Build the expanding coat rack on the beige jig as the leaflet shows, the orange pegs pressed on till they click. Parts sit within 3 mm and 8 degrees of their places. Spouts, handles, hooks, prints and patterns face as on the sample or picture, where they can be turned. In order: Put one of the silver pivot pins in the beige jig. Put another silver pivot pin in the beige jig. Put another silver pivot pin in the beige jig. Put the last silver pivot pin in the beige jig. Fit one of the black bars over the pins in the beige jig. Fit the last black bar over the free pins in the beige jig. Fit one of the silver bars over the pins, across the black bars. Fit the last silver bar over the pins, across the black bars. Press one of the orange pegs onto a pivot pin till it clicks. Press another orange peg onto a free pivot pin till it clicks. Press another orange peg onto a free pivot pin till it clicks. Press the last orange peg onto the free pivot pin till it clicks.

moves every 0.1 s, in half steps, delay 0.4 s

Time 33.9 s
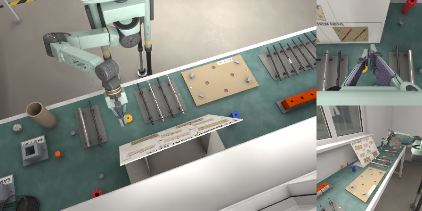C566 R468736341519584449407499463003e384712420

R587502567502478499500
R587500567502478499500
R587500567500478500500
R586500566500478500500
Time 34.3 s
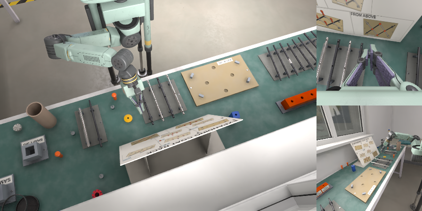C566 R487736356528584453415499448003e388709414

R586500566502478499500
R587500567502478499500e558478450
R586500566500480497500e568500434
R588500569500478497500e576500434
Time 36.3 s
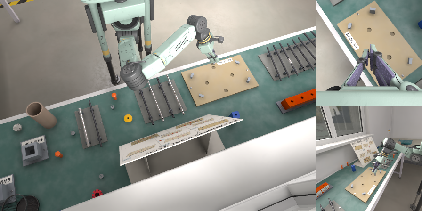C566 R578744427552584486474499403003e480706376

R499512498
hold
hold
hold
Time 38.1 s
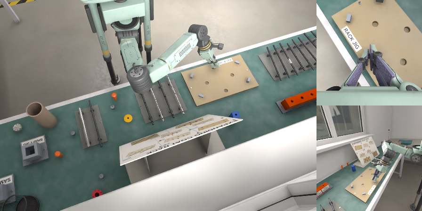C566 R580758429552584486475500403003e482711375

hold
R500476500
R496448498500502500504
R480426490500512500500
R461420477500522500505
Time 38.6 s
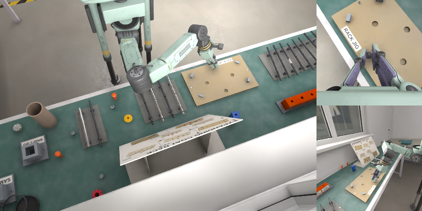C566 R580758428552584486475500403014e482711375

R435432463500530500500
R415454453501534502500e434490494
R405472449501532502500e424510489
R402484445501532502500e412508493
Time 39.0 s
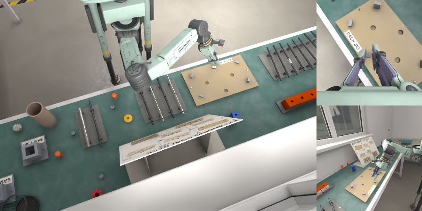C566 R577746427552584483469500405019e478703377

R398492443501532502500e404510499
R397496445501530502503e400516502
R397500445501528502500e396522507
R397502445501528502500e398526513
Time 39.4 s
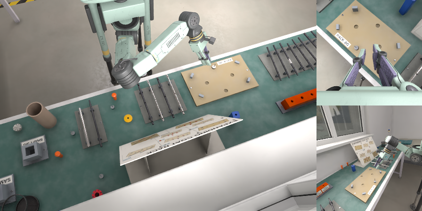C566 R559736417547584473448501415019e461703375

R397502445501528502500e396524525
R400502445500528503500e381504544
R397502445500528503500e382508552
R397500445501528502500e384508566
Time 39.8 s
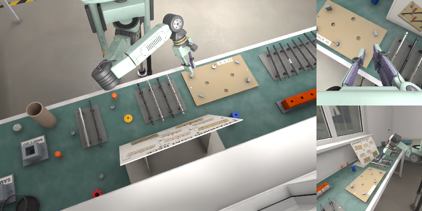C566 R537735405540585464431502428022e439708377

R400502445501528502500e390508574
R398502446501528502500e403518574
R398502446501528502500e407510586
R398500446501528502503e419512585
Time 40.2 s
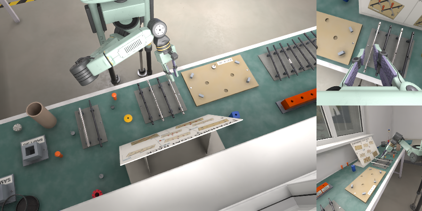C566 R515735393531585457418502443022e413711388

R401500447501528502503e436520575
R400500445501528502500e441506586
R401500447501528502500e451502581
R399498448500528503500
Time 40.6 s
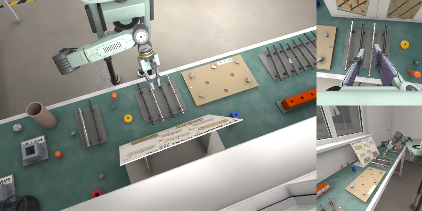C566 R493736381521586453408502462022e393714405

R399500448500528503500
R401500447500528500500
R398500446500528500500
R398500446501528502500
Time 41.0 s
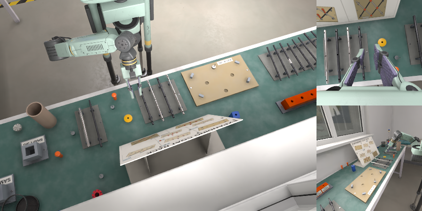C566 R471735370511586451402502482025e382717422

R400500445500528503500
R400500445500528503503
R401500447500528503503
R400502445498530501500
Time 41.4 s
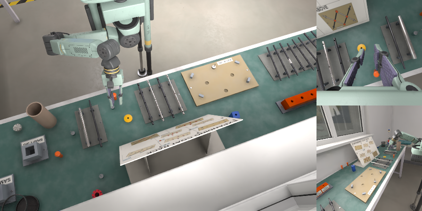C566 R449736358501587450400502502025e377721431

R401504444500530500500
R400508445501528502500
R408514449500524503500
R418522453498520501500e500518490
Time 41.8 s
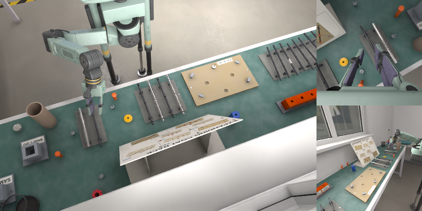C566 R427736347489587452403501523028e376722435

R446532468e498522497
R474536482e497522500
R494528492
R500520497
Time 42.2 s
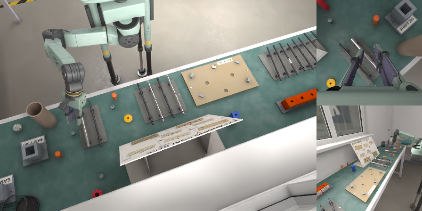C566 R405738336480587456409500541028e376723434

R502512499
hold
hold
hold
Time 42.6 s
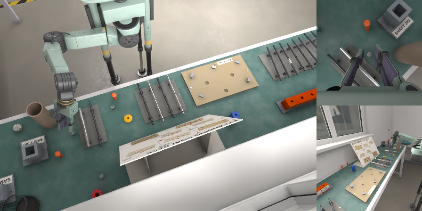C566 R400745332479587456410501544028e376727434

R502522499500500500493
R502544499500500500489
R499552498
R498548501
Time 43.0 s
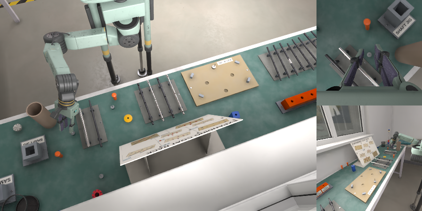C566 R400746332479587456410501544028e376727434

R500538500
R500524500
R500514500
hold
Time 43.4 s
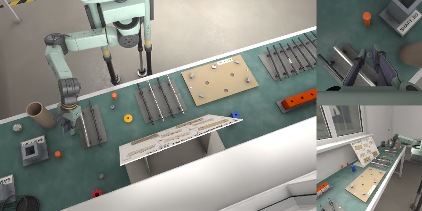C566 R400756332479587456410500544017e375732436

hold
R500500500500500500483
hold
hold
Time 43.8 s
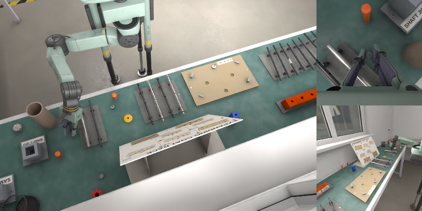C566 R400759332479587456410500544017e375734436

hold
hold
hold
hold
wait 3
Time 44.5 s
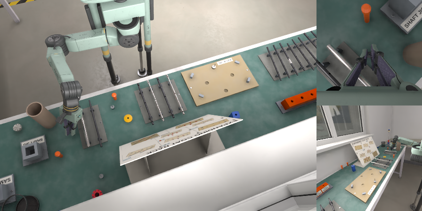C566 R400759332479587456410500544004e375734436

hold
hold
R503474500
R507448502500498500500
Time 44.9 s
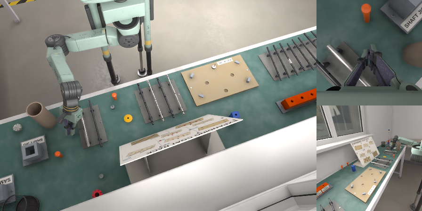C566 R400759332479587456410500544003e375734436

R524428509500486500500
R545420517500476500500
R567432527500470500500
R586450536500468500500
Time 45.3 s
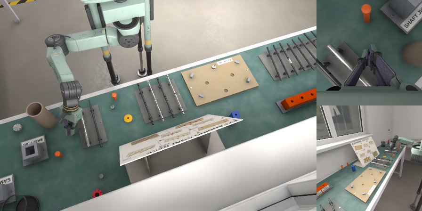C566 R400756332479587455410501543003e375731436

R600466541500470500500
R603478541500472500500
R600490541502474499500
R604496543502474499500e510496473
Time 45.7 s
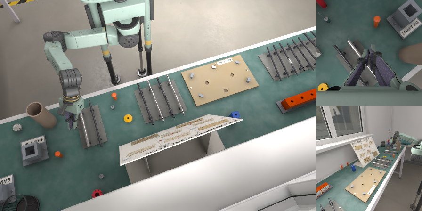C566 R412740337487587452404500526003e376725435

R607500543502474499500e514496465
R605500541502476499500
R604502543502476499500
R604500543500476500500
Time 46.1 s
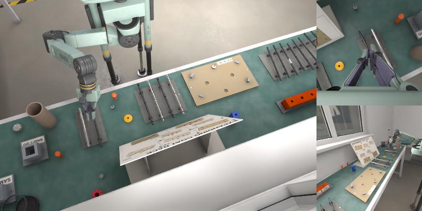C566 R434736346497587450400500506003e377722432

R607502543500476500500
R607502543502476499500
R604500543502476499500
R603500541500476497500
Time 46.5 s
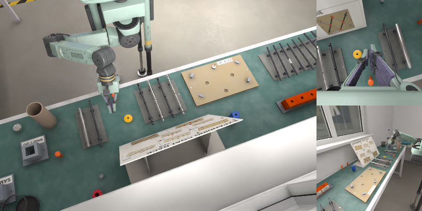C566 R456736355506587451401500488003e381719423

R603500541500476497500
R604500543502474499500e555476437
R605500544500474500500e564474435
R604500543500476500500
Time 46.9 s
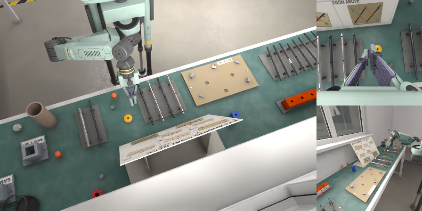C566 R479736364514587453404499471003e389713412

R604500543500476500500
R604500543500476497500
R605500541500476497500e585478447
R605500541500476497500e600502436
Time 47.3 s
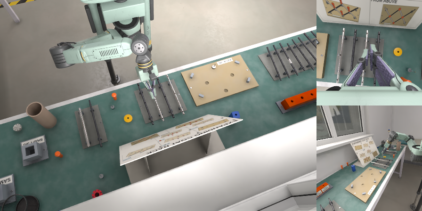C566 R502736374522587456411499453003e403705398

R603500541500476500500e602506442
R601500542500476500500e609512449
R601498542499476498500e611518455
R604500543500476497500e606508469
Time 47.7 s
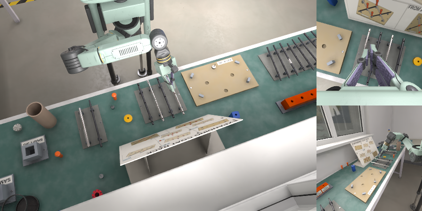C566 R524736383530587461421499439003e422701386

R605500544500476497500e603494484
R601498542499476498500e598496492
R604498543499474498500e610522488
R605500541500476500500e611528492
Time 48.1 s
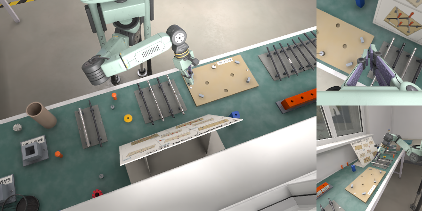C566 R547736393536587467434500425003e447702377

R604504543502476499500
R604506543500474497500
R601510542499474498500
R600520541499474498500
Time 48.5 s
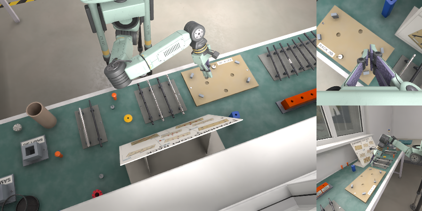C566 R569736402541587474448500415003e470705375

R592538537500482497500
R575550527500490497500
R545550517
R518544504
